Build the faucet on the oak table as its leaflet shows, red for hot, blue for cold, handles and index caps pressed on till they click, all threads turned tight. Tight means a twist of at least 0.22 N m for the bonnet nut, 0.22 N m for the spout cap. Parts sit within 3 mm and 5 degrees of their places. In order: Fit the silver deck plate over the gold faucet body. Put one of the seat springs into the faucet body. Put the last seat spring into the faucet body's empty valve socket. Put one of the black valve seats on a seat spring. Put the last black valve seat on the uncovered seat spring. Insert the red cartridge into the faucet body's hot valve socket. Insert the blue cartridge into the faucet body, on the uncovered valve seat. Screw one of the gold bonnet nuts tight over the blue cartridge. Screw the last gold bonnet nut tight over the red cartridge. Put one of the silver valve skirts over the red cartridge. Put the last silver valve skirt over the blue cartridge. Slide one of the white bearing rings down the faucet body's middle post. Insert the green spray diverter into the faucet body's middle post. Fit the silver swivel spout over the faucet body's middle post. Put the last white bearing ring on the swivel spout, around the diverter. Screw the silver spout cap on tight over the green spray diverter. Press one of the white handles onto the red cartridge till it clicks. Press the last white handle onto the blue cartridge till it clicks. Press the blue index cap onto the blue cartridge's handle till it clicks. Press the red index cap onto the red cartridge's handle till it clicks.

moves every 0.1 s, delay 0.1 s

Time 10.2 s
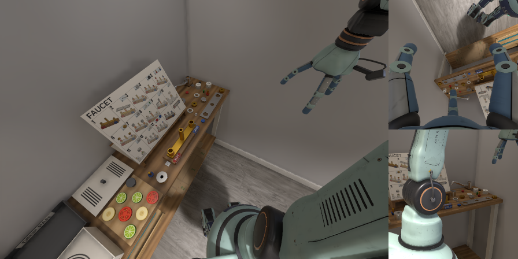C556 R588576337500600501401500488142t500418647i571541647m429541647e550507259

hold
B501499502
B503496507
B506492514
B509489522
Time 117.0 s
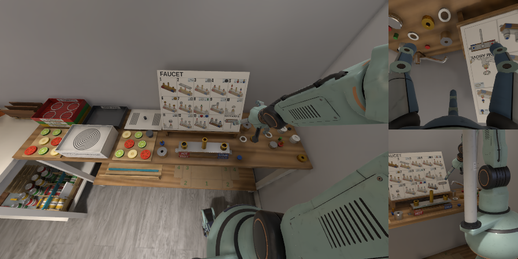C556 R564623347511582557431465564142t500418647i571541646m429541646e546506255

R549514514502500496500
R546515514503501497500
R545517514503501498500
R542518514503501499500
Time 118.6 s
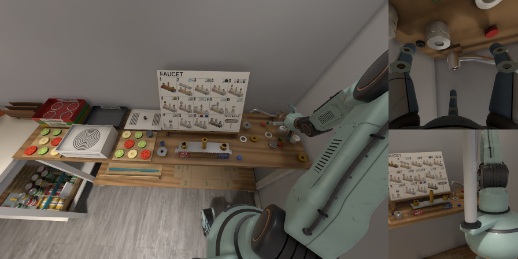C556 R624653370514571569434455560142t500418647i571541646m429541646e583534295

R503501501
hold
hold
R501502505
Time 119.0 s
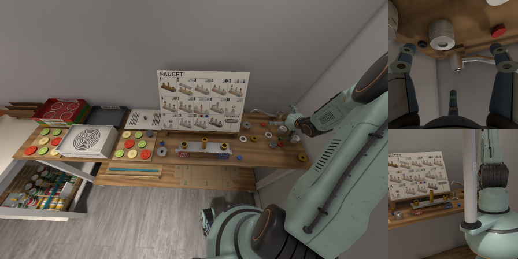C556 R626654371514571569434455560142t500418647i571541646m429541646e585536296

R502503511
R503504516
R503504517500501500500
R503504513
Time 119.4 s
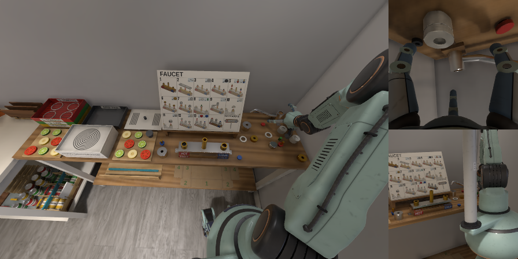C556 R627655376514571569434455560142t500418647i571541646m429541646e585538298

R503503509
R502503504
R501503501
R500503500
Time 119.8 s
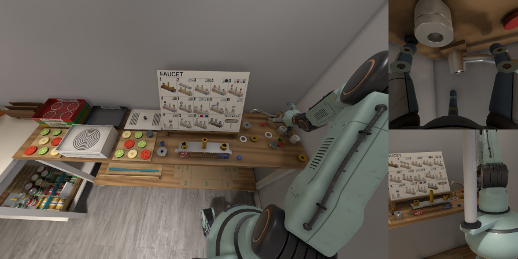C556 R627657379515571569434455560142t500418647i571541646m429541646e586541300

R500503500
R500503500
R500503500
R500503500
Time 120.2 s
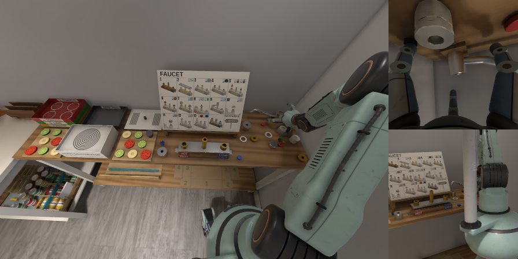C556 R628658379515571569434455560142t500418647i571541646m429541646e586541300

hold
hold
R497503496
R495502492
R492502488
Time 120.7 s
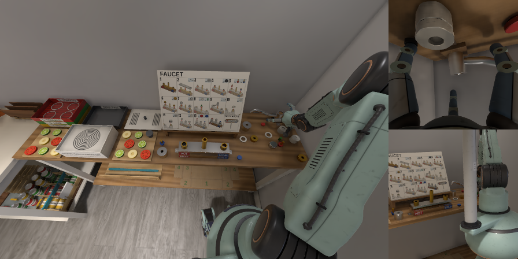C556 R627658379516571569434456561142t500419647i571541646m429541646e585541300

R489502485
R488502484
R488502483
R488502483t500498499
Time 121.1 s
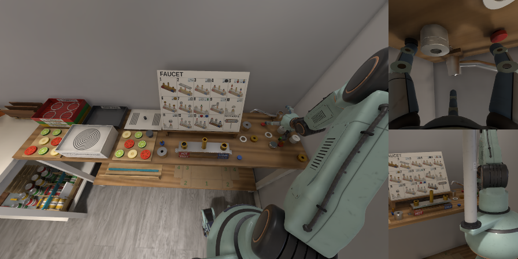C556 R623658373515571569434456560142t500419647i571541646m429541646e584538299

R487502483
R487502483
R488502484t500498499
R491502486t500498499
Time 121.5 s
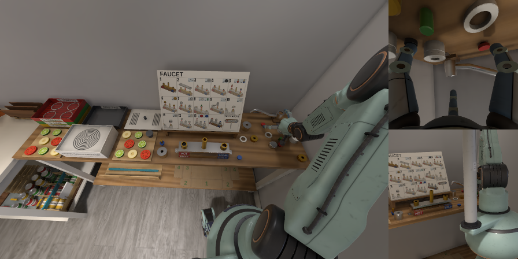C556 R618658366515571569434456560142t500419647i571541646m429541646e582535297

R493502490
R496502495
hold
Rt500498500
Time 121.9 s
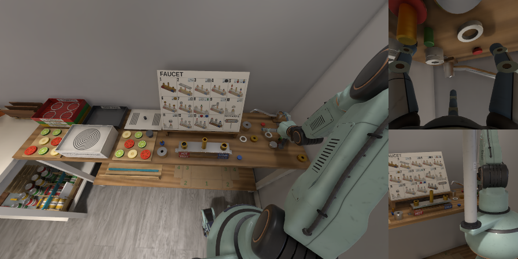C556 R615658362515571569434456560142t500418646i571541646m429541646e581534296

hold
R500502499
R500502495
R499502490
R499502485
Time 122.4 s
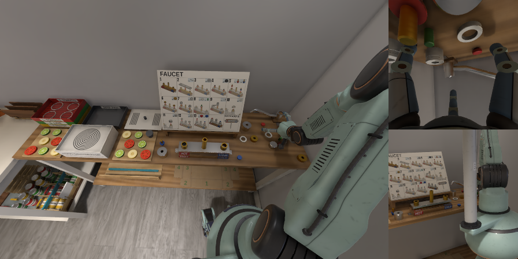C556 R615658361515571569434456560142t500418647i571541646m429541646e581533295

R499502481t500498499
R499502479
R499502480
R499502482
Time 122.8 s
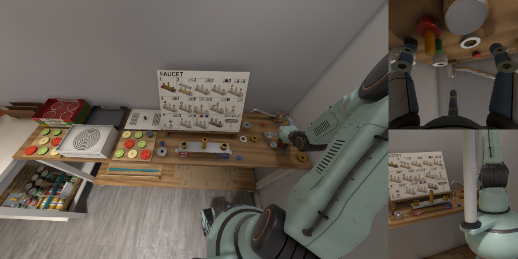C556 R615658354515571569434456560142t500419647i571541646m429541646e583532293

R499500485
R499496491t500497498
R500491497
R500488500t500501500
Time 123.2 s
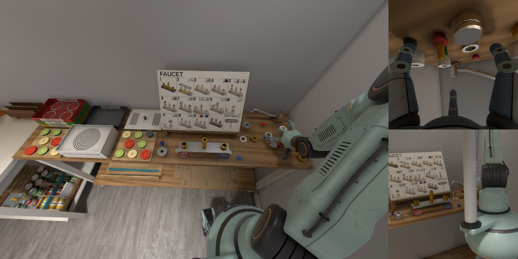C556 R614657347515571569434455560142t500417646i571541646m429541646e583530290

R500488500
R500493500t500502501
hold
R500500500
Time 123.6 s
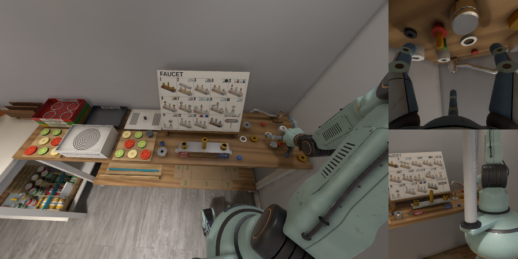C556 R614653347515571569434455560142t500418646i571541646m429541646e581527287

hold
R500499500500500499500t500506500i494497500m506497500
R503495500497501496500t500513500i489494500m511494500
R506491499493502492500t500512500i489494500m510494500
R508487497490503489500t500509500i490494500m509494500
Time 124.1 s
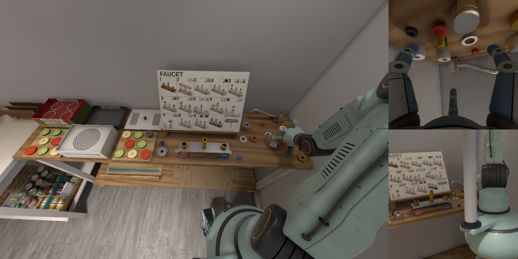C556 R615652347517572568434457562135t500425647i565537647m435538647e580526287

R509485494487503489500t500506500i490494500m510494500
R509485490484502490500t500505500i490494500m510494500
R509488487481500492500t500505500i490494500m510495500
R508494485479497496500t500506500i490494500m510495500
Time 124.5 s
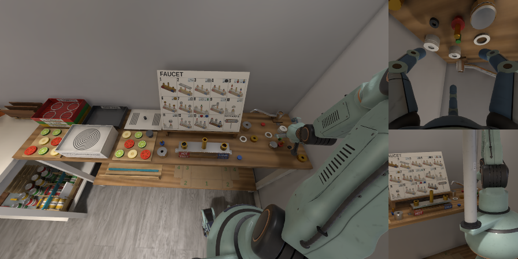C556 R619646344531579553431480570108t500435647i552530647m447530647e571520282

R509499482478496499500t500508500i489494500m510494500
R510506482480494501500t500509500i489494497m510494499
R508511485481491505500t500509500i490494493m510494495
R507517489481490508500t500509500i489494488m510494490
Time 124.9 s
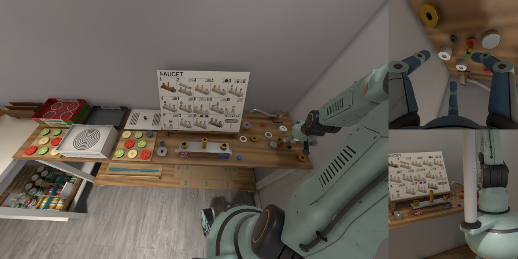C556 R623646336532590529426504567084t500444647i540523646m459524647e569519281

R507522494483489509500t500508500i490494489m511493487
R508526499486489510500t500512494i490494493m510494491
R509528503488489512500t500512490i491495497m510495495
R509525507492491512500t500512488i496498499m505498498
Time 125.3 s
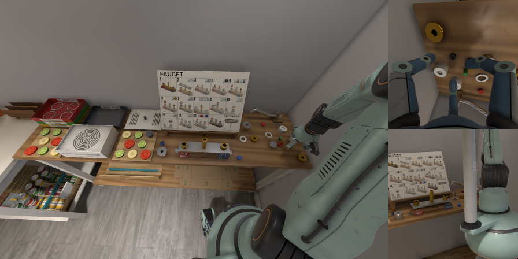C556 R625655333516598508415509553055t500456645i526515634m472516634e578526288

R508521509496493510500t500511491i497498499m505497499
R505515506498496507500t500509495i498499500
Rt500507498
R500501501t500505499
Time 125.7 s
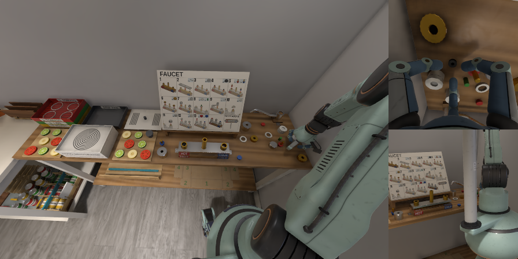C556 R628665335500600500409500542036t500471633i521512632m479512632e587537295

Rt500497502i495497498m505497498
Rt500502500i500500499m500500501
R500503500i501501500m499501501
R501507500
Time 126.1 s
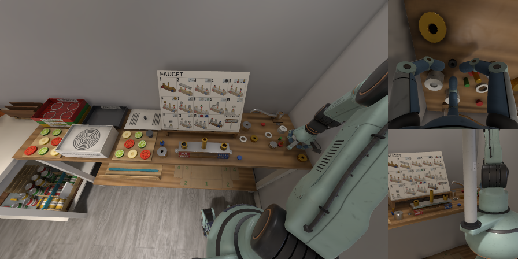C556 R628665336500600500409500543030t500473633i518510632m482510632e588537295

R501512500499499500500
R501515500
R501513500
R500509499
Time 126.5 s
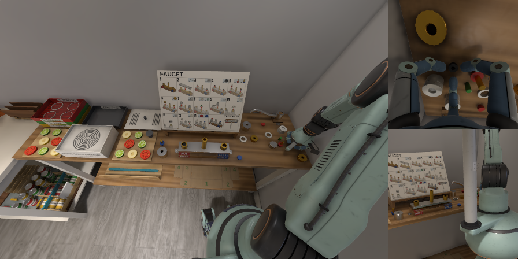C556 R628670336500600499409500542031t500476632i520512632m480512633e589540297

R500504500
R500502500
hold
hold
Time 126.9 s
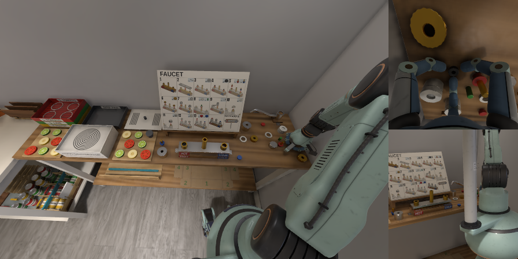C556 R629672336500600500409500542030t500477632i520512632m480512632e590542298

hold
R500502500
hold
Rm499500501
Rt500500501m498500501
hold
Rt500505501i496498501m503498501
R500499500
R499496500t500504500i496497500m504497500
R500496500t500504500i495497500m505497500
Rt500504500i495497500m505497500
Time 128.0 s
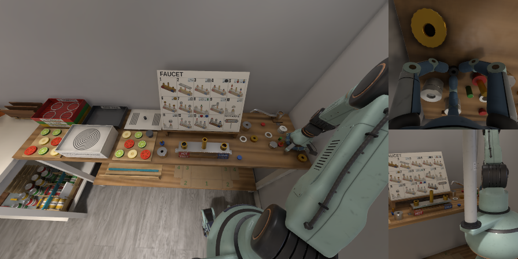C556 R628671336500600500409500542023t500481633i517510633m483510633e590541298

Rt500504500i495497500m504497500
R500500500t500504500i495497500m505497500
Rt500501498i498499498m502499498
Rt500502497i495497496m505498496
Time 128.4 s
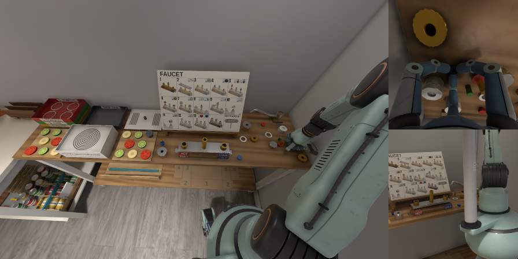C556 R629671336500600500409500542014t500485634i513508634m487507634e590541297

Rt500502497
R500500500
R500498500
R500495500m503498498
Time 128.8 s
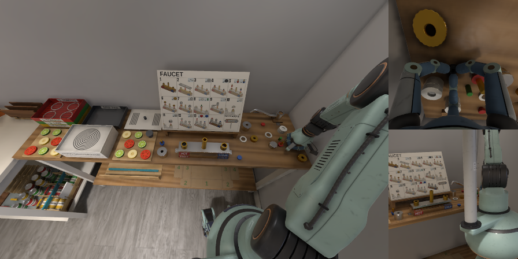C556 R629671336500600500409500542014t500484632i512507633m488507632e590541297

R500493500
R500493500
hold
R500499500
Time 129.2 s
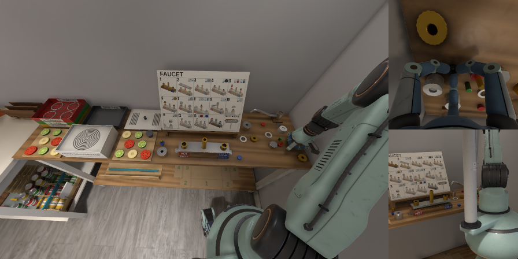C556 R629668336500600500409500542014t500484632i512507633m488507632e589539296

hold
hold
R498496499
R494491498
R485484495i496497497m503497498
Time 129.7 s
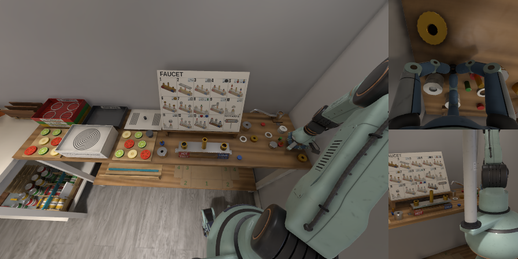C556 R628667335500600500409500542014t500484632i512507633m488507632e588539296

R475478491
R466474487
R460473485
R457473485
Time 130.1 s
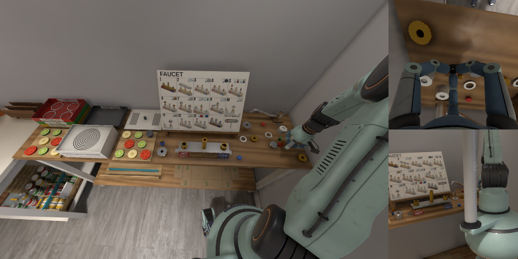C556 R618658332500600500409500542014t500484632i512507633m488507632e580529291

R455474486
R454481490
R452487495
R448493499
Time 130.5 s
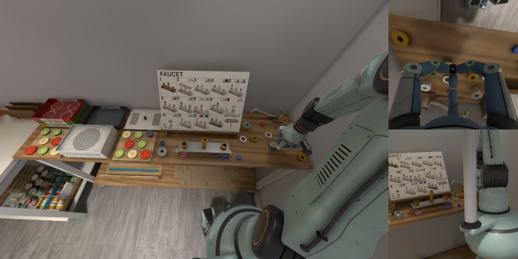C556 R599648326501600500409501542014t500484632i512507633m488507632e566518282

R446496501
R447498502500499501500
R446499503
R446499504500499501500
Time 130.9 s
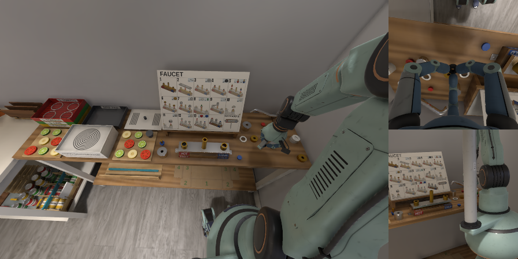C556 R576645326501600500409501541014t500484632i512507633m488507632e555514277

R446500504
R447502506500499501500i497497497m502496498
R447504508
R450505509
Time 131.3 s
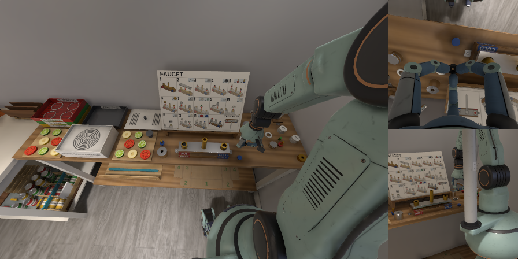C556 R552645327501600500408500540014t500484632i512507632m488507632e547513276

R455505509
R467504508
R480503505
R491501503500500500500
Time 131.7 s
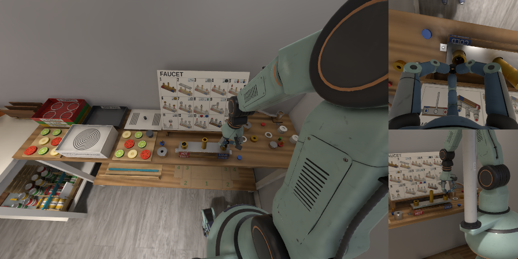C556 R533647330500600500408500540014t500484632i512507632m487505632e541515280

Ri497496497m504499498
hold
R500500500500500501500
hold
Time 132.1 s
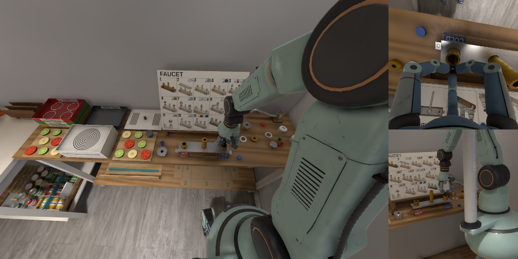C556 R531648331500600500408500540014t500484632i513506632m487506632e540515280

hold
R501501496
R501502492
R500502493
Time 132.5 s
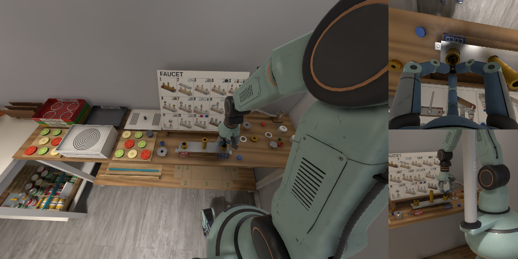C556 R531648330500600500408500540014t500484632i513506632m487506632e540515280

R500503494
R500505497
R500506499
R501506501
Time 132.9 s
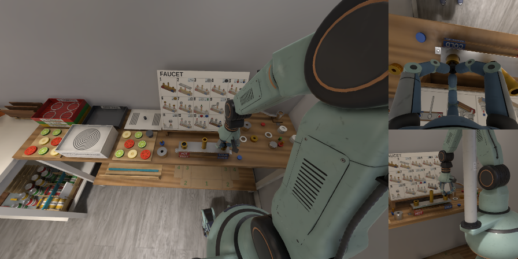C556 R531649328500600500408500540014t500484632i513506632m487506632e540515280

R501504501
R500502501
R499501501
R498501500
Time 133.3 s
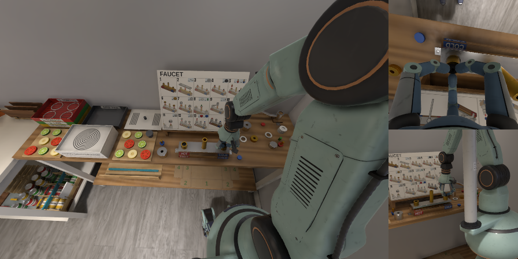C556 R531651328500600500408500540014t500484632i513506632m487506632e540516281

R498501498i496498498
R500501498
R501501498
hold
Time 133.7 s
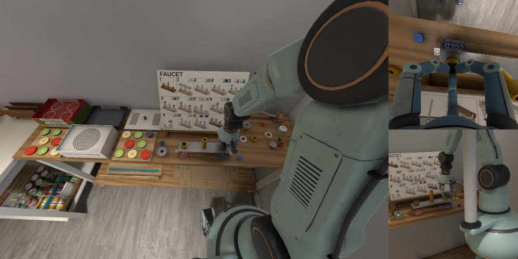C556 R531651328500600500408500540014t500484632i513505632m487506632e539516282

R502500500
R501501500
R500501501
R499501501
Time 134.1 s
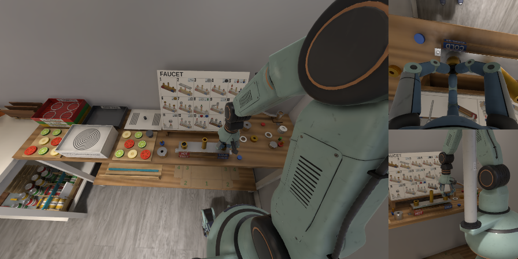C556 R531652328500600500408500540014t500484632i513506632m487506632e540516282

hold
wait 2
Rt500502499i498500499m502499499
Rt500499500i499500500m501500500
Rt500498500i502501500m498501500
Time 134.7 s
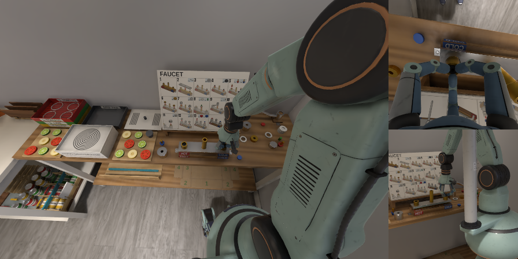C556 R531652328500600500408500540014t500484632i513506632m487506633e539516282

R500501500t500495500i504502500m496502500
Rt500494500i507504500m493504500
R500500500i505504500m494504500
Rm495504500
